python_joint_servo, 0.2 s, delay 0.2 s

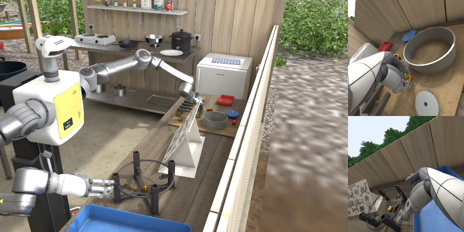R joints -36 73 27 122 -61 31 -157, 431 -356 251, 20 84 -50, 97 -23 0, 104, tips 9 -10 133, 25 112 135, 7 113 135, -11 113 131. L joints 78 79 -109 63 -101 39 -113, 657 654 54, 0 0 -100, -64 -77 0, 11, tips 16 -37 134, 26 -67 136, 7 -63 134, -11 -43 67. Torso joints 731. Base. Camera 868 -1107 933, -19 87 -45, 97 22 3
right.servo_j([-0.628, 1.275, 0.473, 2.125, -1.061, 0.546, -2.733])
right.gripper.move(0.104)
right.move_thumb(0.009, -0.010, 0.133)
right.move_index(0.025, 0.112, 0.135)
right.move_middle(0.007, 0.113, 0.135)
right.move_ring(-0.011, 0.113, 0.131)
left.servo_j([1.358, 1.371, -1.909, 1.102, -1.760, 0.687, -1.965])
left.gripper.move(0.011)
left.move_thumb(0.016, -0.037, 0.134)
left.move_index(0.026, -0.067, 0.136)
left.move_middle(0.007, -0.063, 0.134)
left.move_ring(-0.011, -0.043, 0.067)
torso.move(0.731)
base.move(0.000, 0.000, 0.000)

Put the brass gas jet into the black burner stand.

right.servo_j([-0.629, 1.278, 0.478, 2.125, -1.060, 0.547, -2.730])
left.servo_j([1.581, 1.492, -1.937, 1.274, -1.778, 0.897, -1.942])
left.gripper.move(0.000)
left.move_thumb(0.017, -0.056, 0.127)
left.move_index(0.023, -0.054, 0.131)
left.move_middle(0.006, -0.056, 0.131)
left.move_ring(-0.011, -0.044, 0.063)
torso.move(0.729)
